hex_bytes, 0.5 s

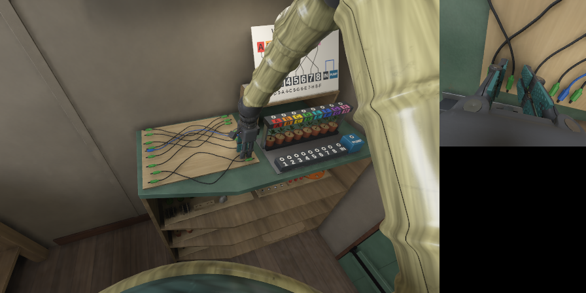R 105 612 599, -1 100 0, -28 0 96, 30. Base. Camera 1520, 0 70 72, 100 0 0

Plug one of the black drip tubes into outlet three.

7F98038187FF7F1805FE1800800800
